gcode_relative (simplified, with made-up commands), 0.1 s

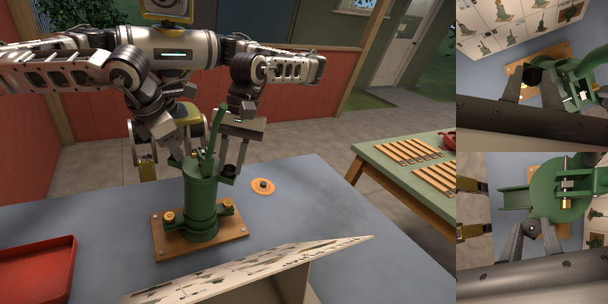R 419 -60 253, -6 37 -93, 99 17 0, 27. L 504 43 252, 31 -21 -93, -57 -82 0, 27. Base. Camera 846 -137 570, -73 36 -58, 37 92 11

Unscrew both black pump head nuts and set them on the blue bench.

T1 G91 G1 X-0.1 Y-0.1 Z0.0 A0.2 B-0.2 C5.9 S0.0
T2 G91 G1 X-0.1 Y-0.5 Z0.0 A0.1 B0.1 C6.2 S0.0
